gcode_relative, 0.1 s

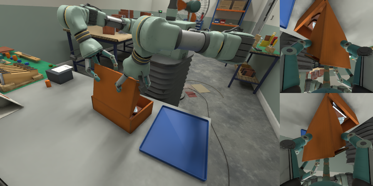R 535 -28 216, -22 44 -87, -97 -17 16, 86, tips 0 -51 146, 46 26 146, -43 25 147. L 532 113 215, -21 -45 -87, 98 -14 -17, 86, tips 0 51 147, 46 -26 147, -44 -24 147. Base. Camera 888 412 476, -69 -47 -55, -60 79 8

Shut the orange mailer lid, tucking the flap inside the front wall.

T1 G91 G1 X0.0 Y0.0 Z0.0 A0.0 B0.0 C0.0 S84.0
T2 G91 G1 X0.0 Y0.0 Z0.0 A0.0 B0.0 C0.0 S83.6
